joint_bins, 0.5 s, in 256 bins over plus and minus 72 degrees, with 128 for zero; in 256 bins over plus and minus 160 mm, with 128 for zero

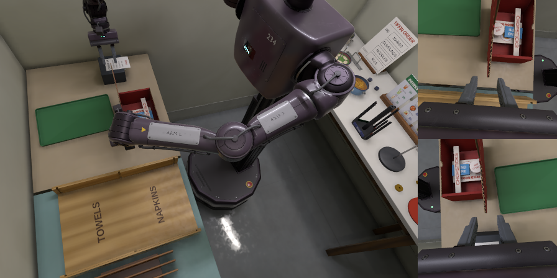R joints 82 67 -103 64 -66 31 -170, 495 -460 206, 7 42 -90, 98 -18 0, 35. L joints 73 3 -80 45 -72 3 -153, 568 -71 208, -8 -41 -91, -98 19 1, 35. Torso joints 891. Base. Camera 649 407 1077, -35 -35 -87, -85 50 15

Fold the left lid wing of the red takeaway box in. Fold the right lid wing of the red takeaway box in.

127 127 128 127 129 129 128 71 128 126 127 125 129 129 127 70 128 128 128 128
